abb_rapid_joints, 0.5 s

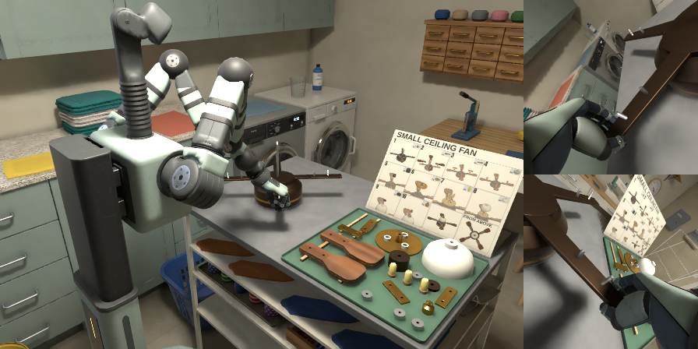R joints 144 -11 34 132 48 -1 73, 414 -157 83, 0 0 -100, 70 -72 0, 0, tips 15 36 100, 23 53 104, 5 44 102, -8 36 47. L joints 140 -4 42 130 59 -1 70, 419 142 93, 1 0 -100, -72 -69 0, 24, tips 14 -24 103, 17 -60 106, 4 -60 106, -10 -60 103. Torso joints 727. Base. Camera -383 -919 712, 63 66 -42, 72 -69 -1
T_ROB_R: MoveAbsJ [143.6,-10.8,33.9,132.1,48.2,-1.2,73.0], vmax, fine, tool0;
T_ROB_R: g_MoveTo 0.0;
T_ROB_R: Set_thumb [14.7,36.4,100.1];
T_ROB_R: Set_index [23.5,52.5,104.4];
T_ROB_R: Set_middle [5.3,44.4,101.7];
T_ROB_R: Set_ring [-8.5,36.1,46.9];
T_ROB_L: MoveAbsJ [139.6,-4.2,41.8,130.5,59.3,-1.2,69.6], vmax, fine, tool0;
T_ROB_L: g_MoveTo 23.6;
T_ROB_L: Set_thumb [14.3,-24.1,103.4];
T_ROB_L: Set_index [17.4,-60.2,105.6];
T_ROB_L: Set_middle [4.3,-60.4,106.0];
T_ROB_L: Set_ring [-10.2,-60.3,102.6];
Set_torso [727.1];
Set_base [0.0,0.0,0.0];

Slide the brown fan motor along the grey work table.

T_ROB_R: MoveAbsJ [145.2,-10.9,38.9,138.4,50.9,-0.5,79.2], vmax, fine, tool0;
T_ROB_R: Set_thumb [16.6,56.8,89.2];
T_ROB_R: Set_index [16.5,31.7,96.1];
T_ROB_R: Set_middle [4.9,40.3,99.9];
T_ROB_R: Set_ring [-8.4,36.1,46.8];
T_ROB_L: MoveAbsJ [141.3,-5.5,45.4,137.2,59.9,-2.1,77.0], vmax, fine, tool0;
T_ROB_L: g_MoveTo 9.0;
T_ROB_L: Set_thumb [16.6,-56.1,87.3];
T_ROB_L: Set_index [16.8,-35.3,96.4];
T_ROB_L: Set_middle [3.6,-46.7,100.8];
T_ROB_L: Set_ring [-9.9,-52.5,100.5];
Set_base [-0.2,0.0,0.0];
